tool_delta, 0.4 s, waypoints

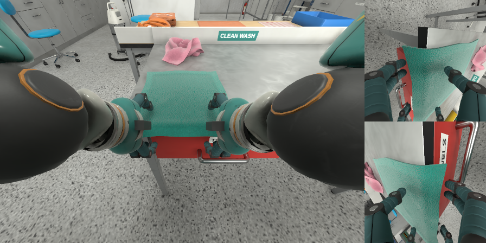R 74 241 204, -10 76 65, 0 65 -76, 78, tips 0 -48 145, 12 47 147, -12 47 147. L -82 242 203, 10 77 63, -1 -63 77, 78, tips 0 48 145, 12 -47 147, -12 -47 147. Base. Head 0 48. Camera 1037, 0 74 67, 100 0 0

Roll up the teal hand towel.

R500493501520500499501t500500500i500500500m500500500 L500507503480500502501i500501500m500500500 B500500500 E500500
